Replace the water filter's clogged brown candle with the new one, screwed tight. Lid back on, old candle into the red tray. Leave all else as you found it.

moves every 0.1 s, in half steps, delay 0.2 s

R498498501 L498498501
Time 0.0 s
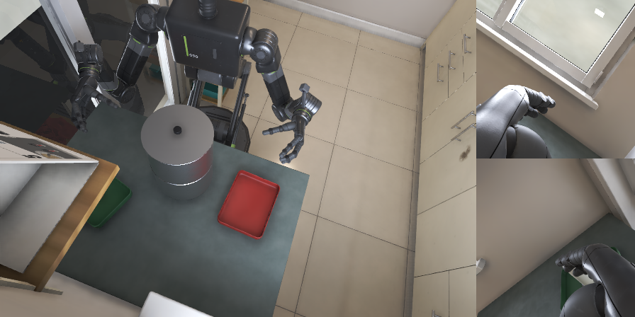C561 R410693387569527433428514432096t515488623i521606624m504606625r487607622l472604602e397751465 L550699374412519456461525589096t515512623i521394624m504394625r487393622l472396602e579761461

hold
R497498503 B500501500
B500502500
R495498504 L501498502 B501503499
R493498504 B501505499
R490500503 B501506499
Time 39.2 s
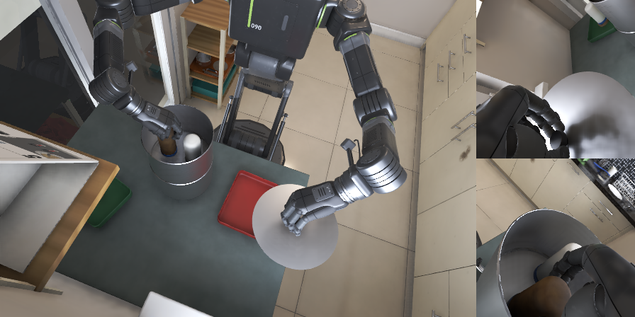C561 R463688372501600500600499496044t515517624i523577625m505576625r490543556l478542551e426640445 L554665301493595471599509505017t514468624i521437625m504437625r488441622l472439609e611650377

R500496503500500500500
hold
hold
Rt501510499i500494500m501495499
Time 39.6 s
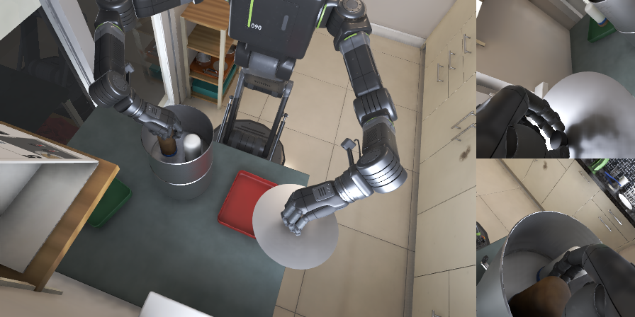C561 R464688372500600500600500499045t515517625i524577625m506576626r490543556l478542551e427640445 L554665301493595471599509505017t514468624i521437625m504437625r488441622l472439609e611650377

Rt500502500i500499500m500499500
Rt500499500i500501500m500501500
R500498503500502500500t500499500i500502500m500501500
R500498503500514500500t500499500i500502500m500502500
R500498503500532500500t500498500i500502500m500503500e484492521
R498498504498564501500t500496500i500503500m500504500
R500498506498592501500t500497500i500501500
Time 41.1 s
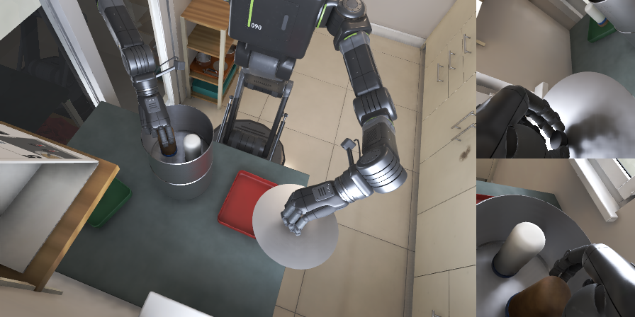C561 R463689372500600501524501403056t515511625i524582625m506582626r490541564l478540558e418627463 L554665301493595471599509505017t514468624i521437625m504437625r488441622l472439609e611650377

R501498502500592500500l501500501
R503498500500602500500e537484435
R503498500500612500500l500499501
R500496500500616503500e561486411
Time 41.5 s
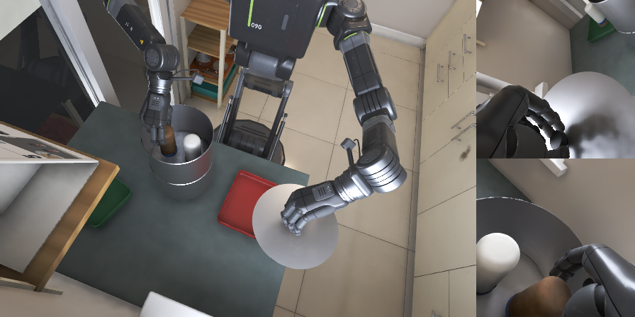C561 R463689373501600500462501407056t515511625i524582625m507582626r490540566l479540559e422624455 L554665301493595471599509505017t514468624i521437625m504437625r488441622l472439609e611650377

R501500502501616502500
R501498502501614502500e571502416
R501498504503616500500e572506424
R501498504503614500500e578484434 Lt501485495
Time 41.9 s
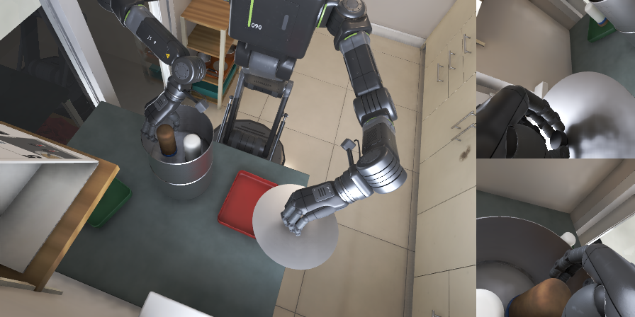C561 R463688372500600499407500464056t515511625i524582625m507582626r490540566l478539560e434622438 L554665301493595471599509505017t514468624i521437625m504437625r488441622l472439609e611650377

R500500506503614500500e581476441
R497498505500616500500e581472450
R498498504500604500500m499502499e563492463
R497496503500584500500
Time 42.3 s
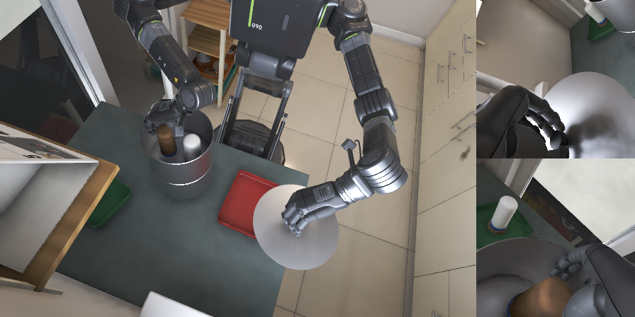C561 R464689372500600500410500543055t515511625i524582625m507581626r490540566l478539560e450618427 L554665301493595471599509505017t514468624i521437625m504436625r488441622l472439609e611650377

R498498504500556500500
R498498504499526498500m500499500
hold
R500498503
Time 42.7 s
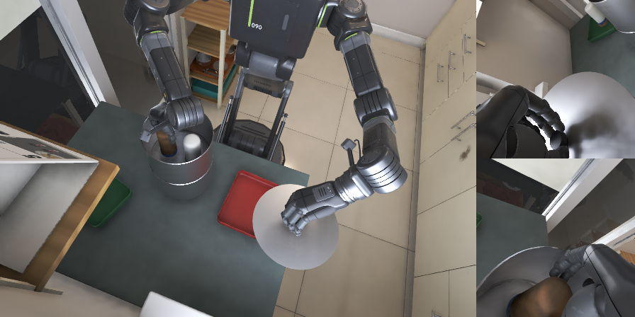C561 R463688372500600500436500576056t515511625i524582625m506582625r490540566l478539560e454620423 L554665301493595471599509505017t514468624i521437625m504436625r488441622l472439609e611650377

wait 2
Ri500499500
Rt500505500i500495500m500496501
hold
Rt500505500i500495500m500495500
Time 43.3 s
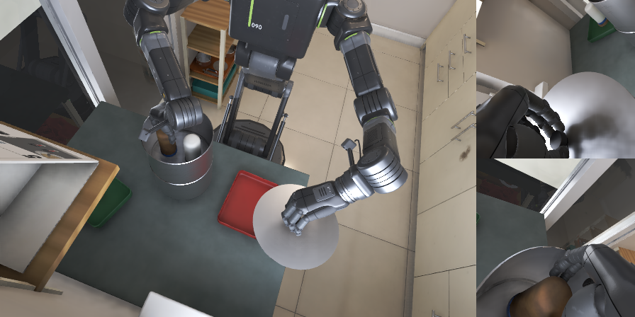C561 R464688372500600500435500576055t515512625i524581625m506581625r490540566l478539560e454620423 L554665301493595471599509505017t514468624i521437625m504436625r488441622l472439609e611650377

R500498503500498500500t500504500i500500499m500500499
R500498503500486500500t501507499i500496500m500496499
R500498503500468500500t502519496i499490498m500490497r500500497l501501498
R498498504500436500500t502529492i498484497m500484495e487472516
